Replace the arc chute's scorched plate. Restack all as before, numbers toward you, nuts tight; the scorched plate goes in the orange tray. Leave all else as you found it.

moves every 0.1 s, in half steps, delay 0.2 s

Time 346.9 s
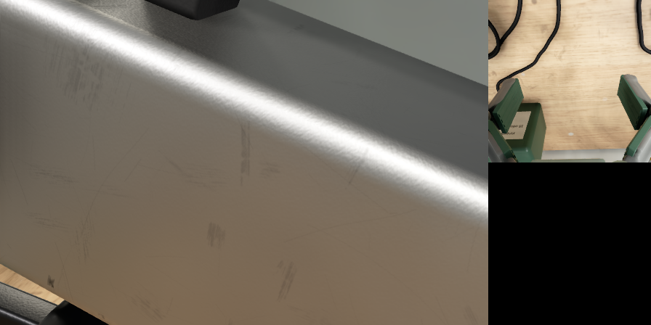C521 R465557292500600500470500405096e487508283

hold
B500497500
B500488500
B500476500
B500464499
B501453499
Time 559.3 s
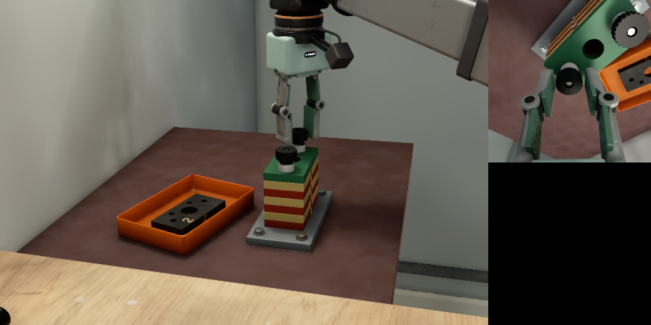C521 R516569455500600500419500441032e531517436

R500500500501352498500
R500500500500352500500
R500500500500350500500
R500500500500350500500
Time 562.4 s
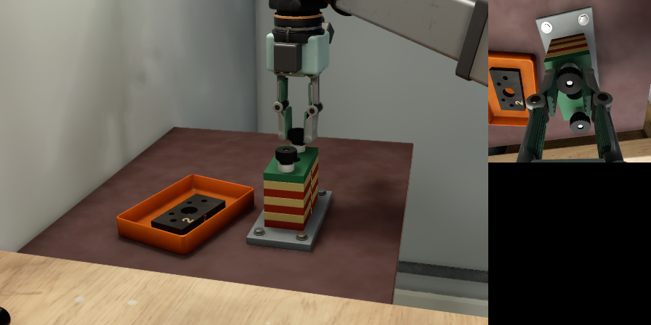C521 R515569455500600500585500447024e530517436

R500500500500650500500
R500500500500650500500
R500500500500650500500
R500500500500650500500
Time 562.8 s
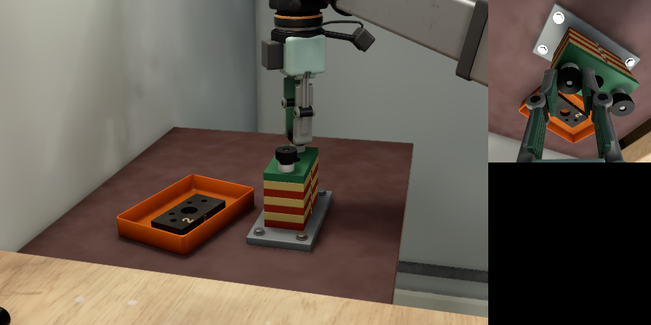C521 R515569455500600500518500402024e530517436

R500500500500648500500
R501500498500648500500
R501500498500650500500
R501500498500650500500
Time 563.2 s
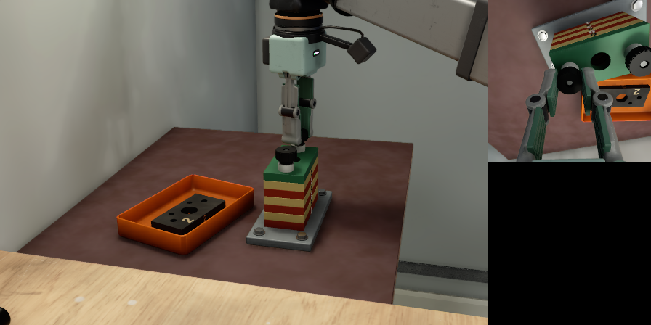C521 R515569456500600500439500421024e530517436

R501500498500650500500
R501500498500650500500
R500500500500650500500
R500500500500650500500
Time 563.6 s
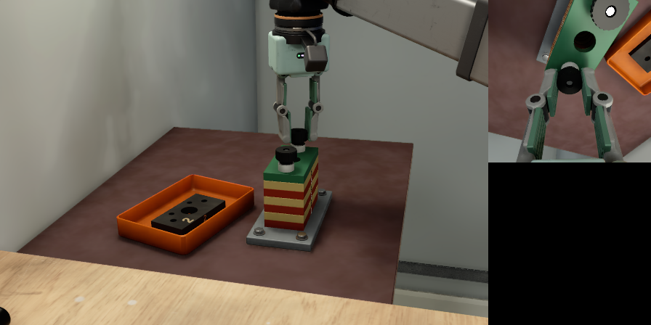C521 R516569456500600500400500492024e530517436

R498500499500650500500
R498500499500648500500
R498500499499648502500
R498500499499642502500
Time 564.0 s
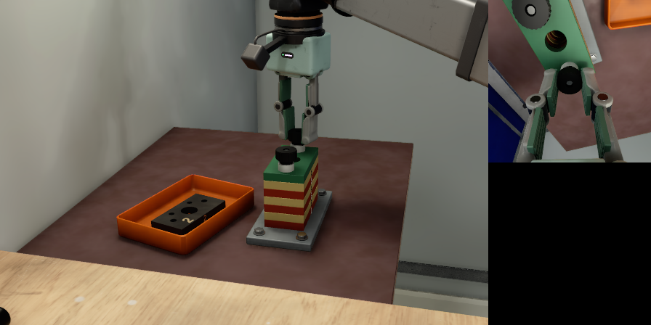C521 R516569456500600500428500569024e530517436

R500500500500628500510
R500500500500590500509
hold
hold
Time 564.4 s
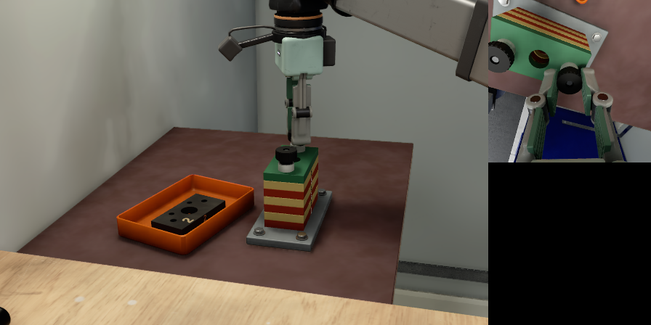C521 R516569455500600500496500600024e530517436

R500500500500500500500
R500500500500462500500
R500500500500424500500
R500500500500388500500
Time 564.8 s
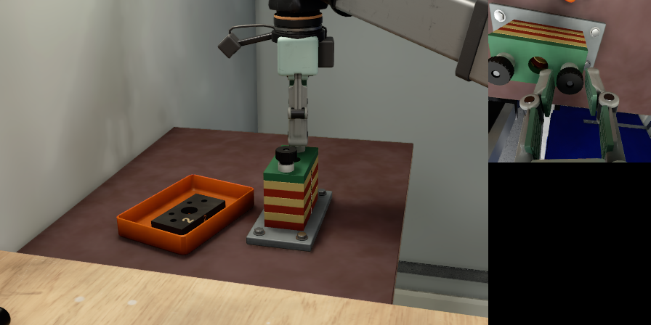C521 R516569455500600500508500600033e530517436

R500500500500368500500
R500500500500356500500
R500500500500352500500
R500500500500350500500
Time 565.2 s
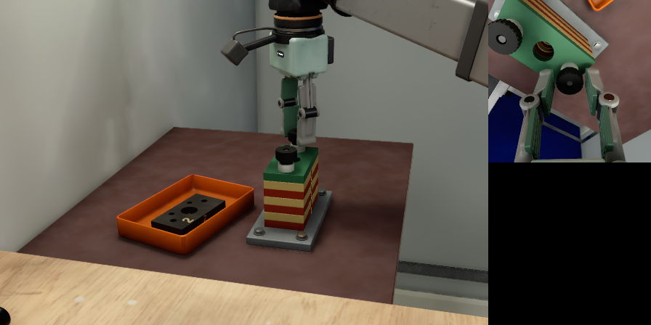C521 R516569455500600500450500586033e530517436

R500500500500350500500
R500500500500350500500
R500500500500352500500
R500500500498352499500
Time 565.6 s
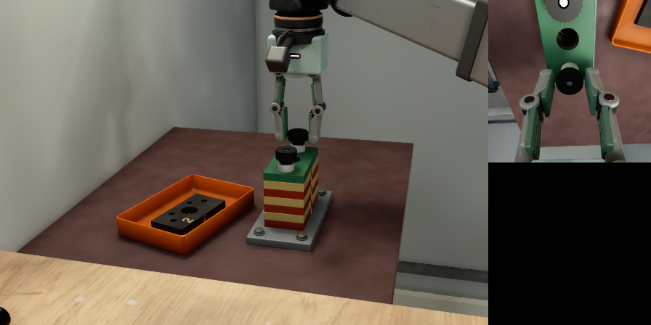C521 R516569455500600500402500521033e530517436

R500500500498352499500
R500500500500350500500
R500500500500350500500
R500500500500350500500
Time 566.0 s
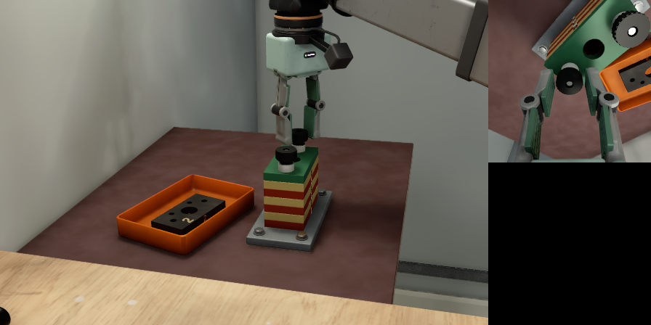C521 R516569455500600500419500442033e530517436

R500500500500350500500
R500500500500350500500
R500500500500350500500
R500500500500350500500
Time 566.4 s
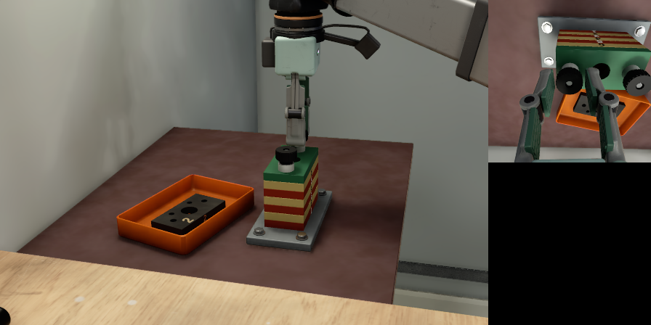C521 R516569455500600500489500401033e530517436

R500500500500352500500
R500500500500352500500
R500500500500352500500
R500500500500350500500
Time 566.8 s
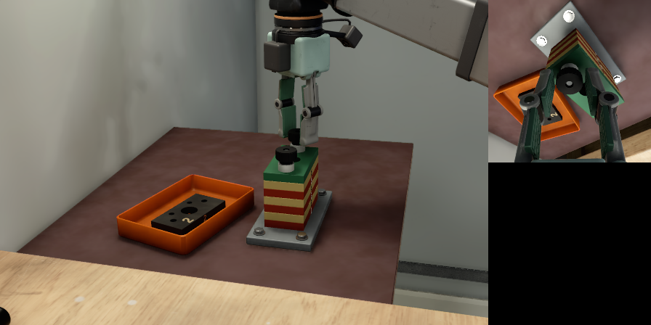C521 R516569455500600500567500425033e530517436

R500500500500352500500
R500500500500358500500
R500500500500372500500
R500500500500410500500
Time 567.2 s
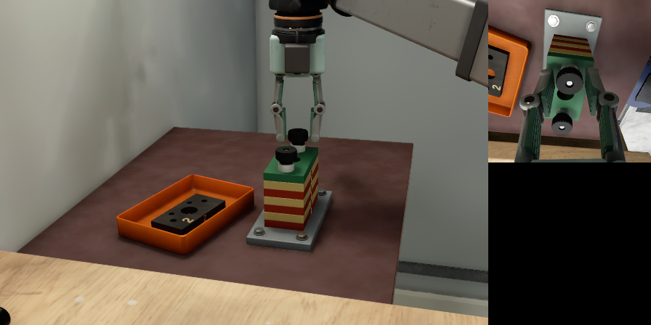C521 R516569455500600500600500499033e530517436

hold
hold
R500500500500494500485
hold
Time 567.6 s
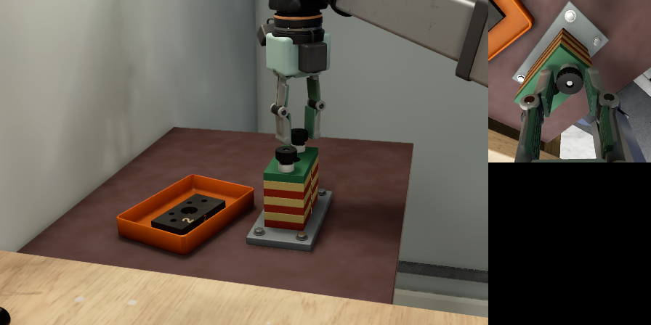C521 R516569455500600500589500545033e530517436

hold
hold
hold
hold
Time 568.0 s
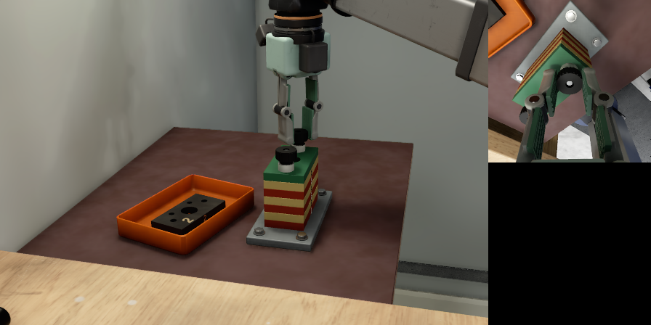C521 R516569455500600500589500546025e530517436

R500500500500538500500
R500500500500578500500
R500500500500616500500
R500500500500634500500
R500500500500644500500
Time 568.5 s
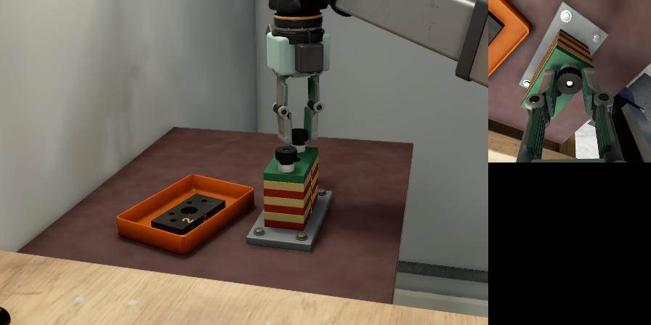C521 R516569455500600500597500524025e530517436

R500500500500648500500
R500500500500650500500
R500500500500650500500
R500500500500650500500
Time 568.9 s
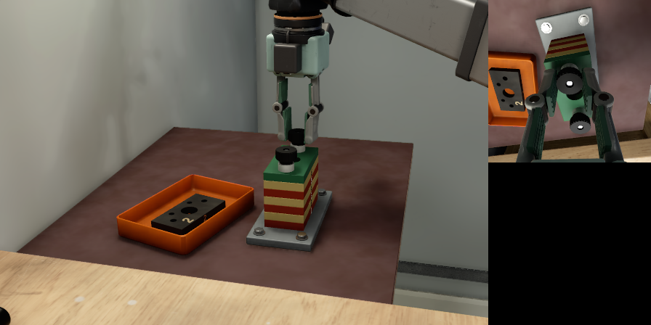C521 R516569455500600500585500447025e530517436

R500500500500650500500
R500500500500650500500
R500500500500650500500
R500500500500650500500
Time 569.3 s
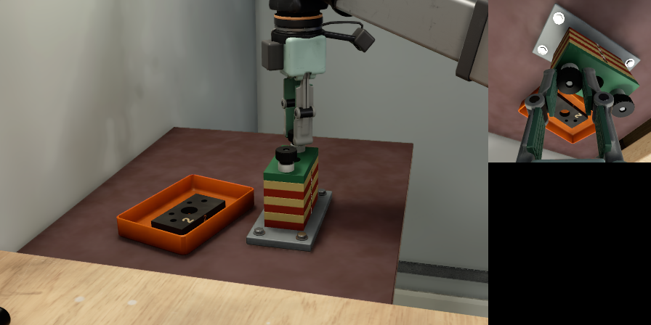C521 R516569455500600500518500402025e530517436

R500500500500650500500
R500500500500652500500
R500500500500652500500
R500500500500652500500
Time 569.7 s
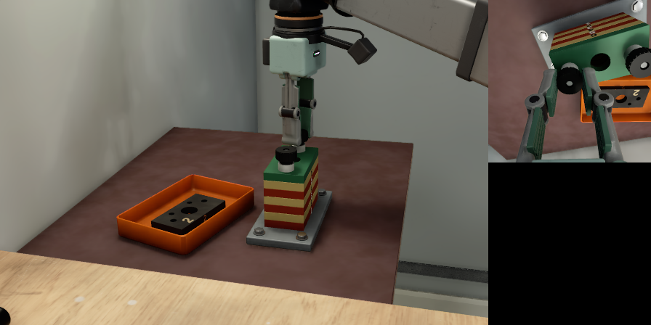C521 R516569456500600500440500420025e530517436

R500500500500652500500
R500500500500652500500
R500500500500652500500
R500500500500652500500
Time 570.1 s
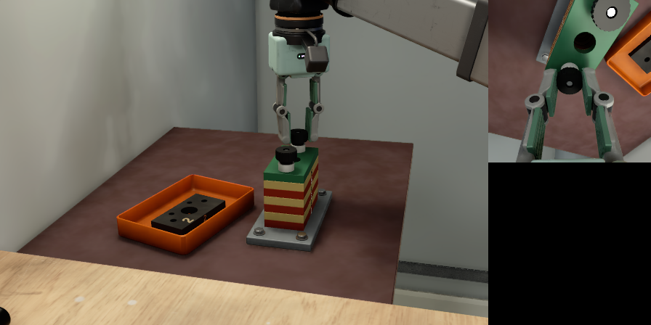C521 R516569456500600500400500491025e531517436

R500500500500652500500
R500500500500650500500
R500500500500648500500
R500500500500644500500
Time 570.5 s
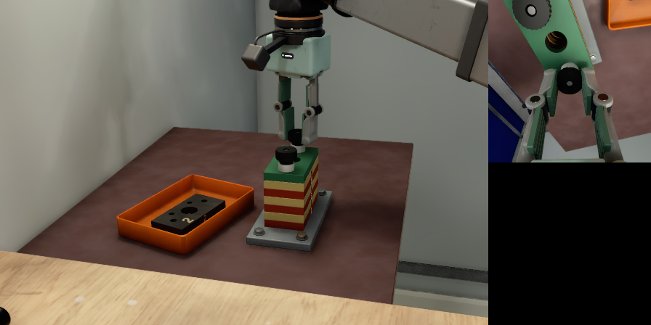C521 R516569456500600500427500568024e530517436

R500500500500630500508
R500500500500592500500
R500500500500552500500
hold
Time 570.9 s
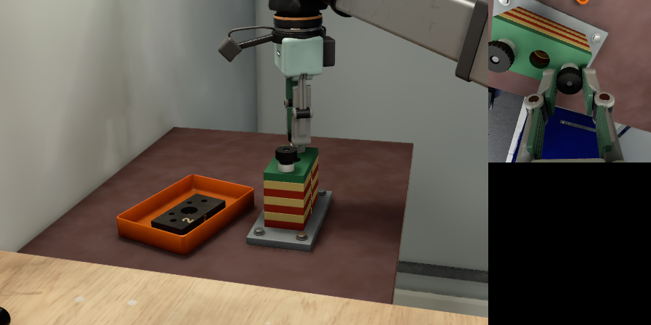C521 R516569455500600500494500600026e530517436

R500500500500502500500
R500500500500464500500
R500500500500424500500
R500500500500388500500
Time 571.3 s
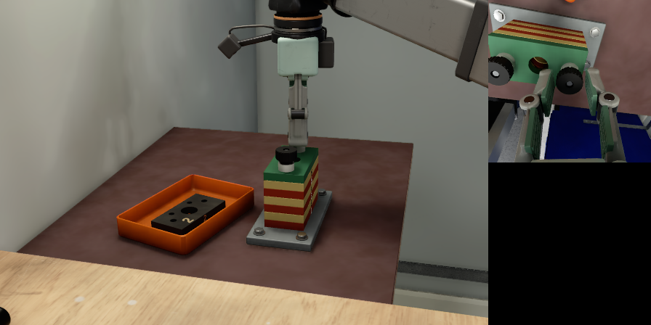C521 R516569456500600500508500600033e530517436

R500500500500368500500
R500500500500356500500
R500500500500352500500
R500500500500350500500
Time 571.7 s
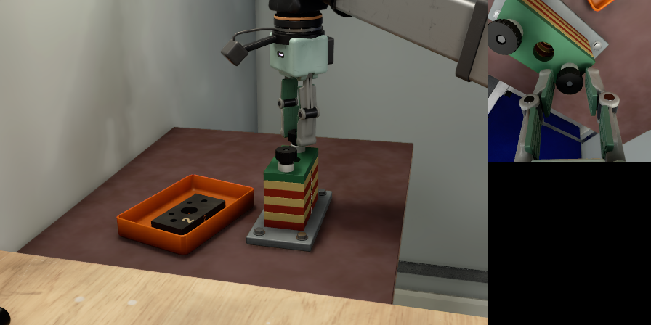C521 R516569456500600500458500591033e530517436

R500500500500350500500
R500500500500352500500
R500500500500352500500
R500500500498352499500
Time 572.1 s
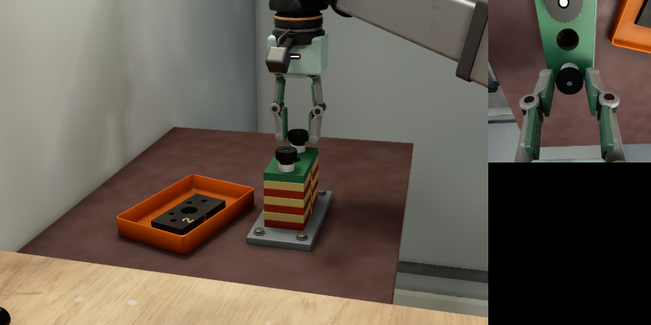C521 R516569455500600501405500531033e530517436

R500500500498350499500
R500500500500350500500
R500500500500350500500
R500500500500350500500
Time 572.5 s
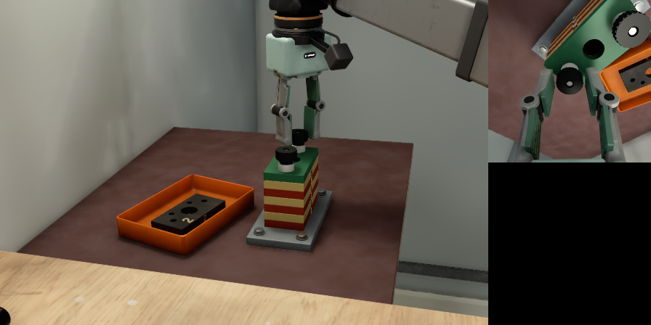C521 R516569456500600500419500441033e530517436

R500500500500350500500
R500500500500350500500
R500500500500350500500
R500500500500352500500
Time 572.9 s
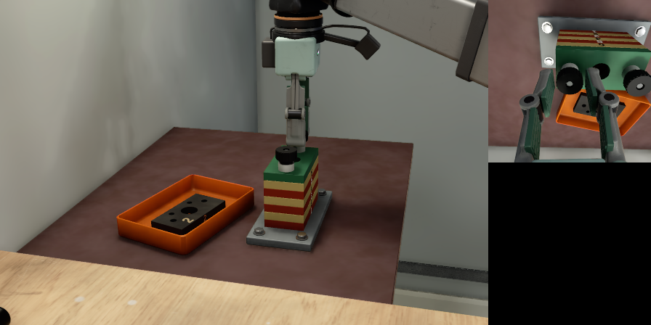C521 R516569456500600500489500401033e530517436

R500500500500352500500
R500500500500352500500
R500500500500350500500
R500500500500350500500
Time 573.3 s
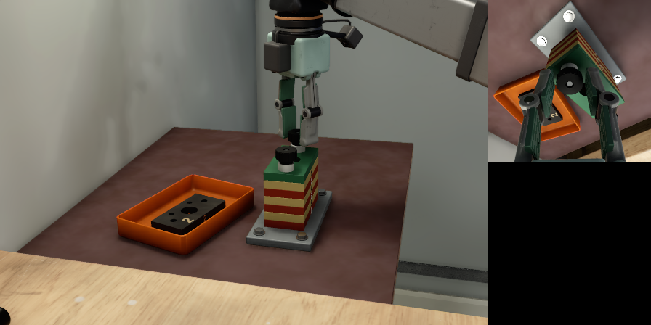C521 R516569456500600500566500425033e530517436

R500500500500352500500
R500500500500358500500
R500500500500372500500
R500500500500410500500
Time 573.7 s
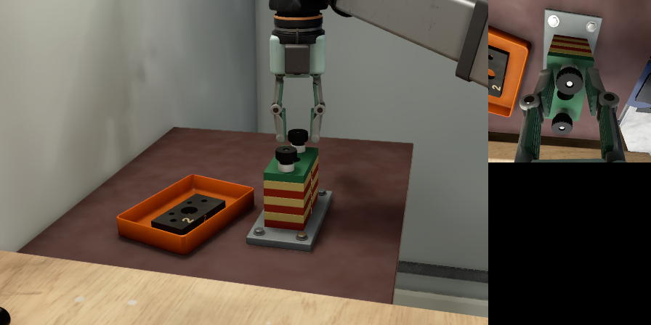C521 R516569456500600500600500499033e530517436

hold
hold
R500500500500494500479
hold
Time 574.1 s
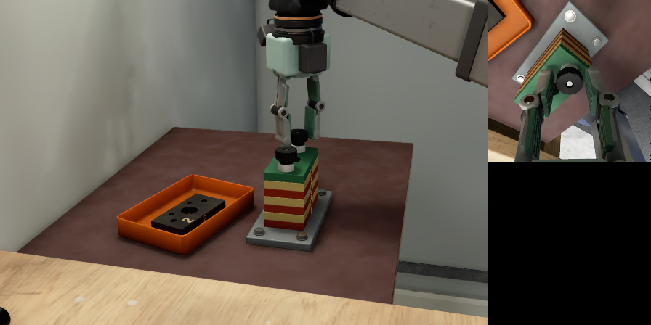C521 R516569456500600500589500545033e530517436

hold
hold
hold
hold
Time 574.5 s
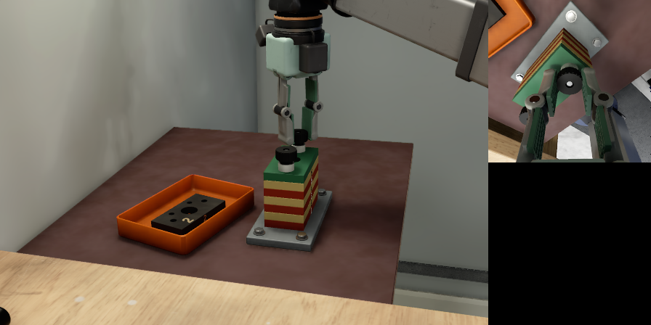C521 R516569455500600500588500547025e530517436

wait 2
R500500500500546500500
R500500500500590500500
R500500500500630500500
R500500500500644500500
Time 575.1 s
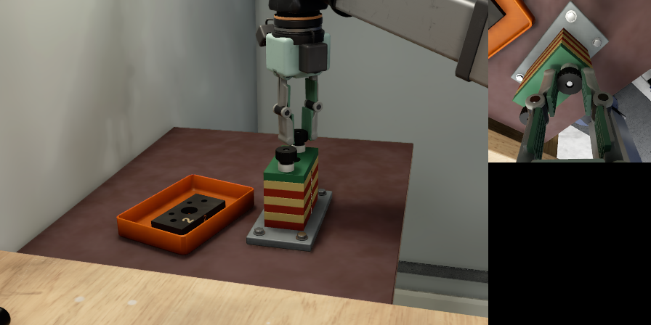C521 R516569456500600500590500544025e530517436

R500500500500646500500
R500500500500646500500
R500502500500648500500
R500502500500650500500
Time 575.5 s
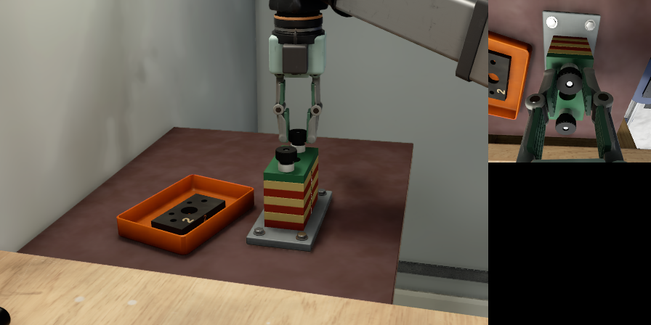C521 R516569455500600500596500472025e530517436

R500502500500650500500
R500502500500648500500
R500500500500648500500
R500500500500648500500
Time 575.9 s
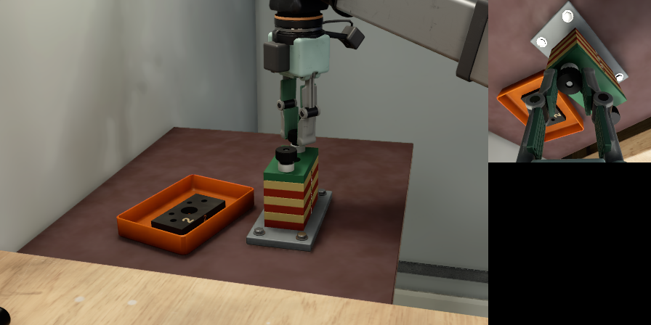C521 R515569455500600500546500411025e530518436

R500500500500648500500
R500500500500646500500
R500500500500648500500
R500500500500648500500
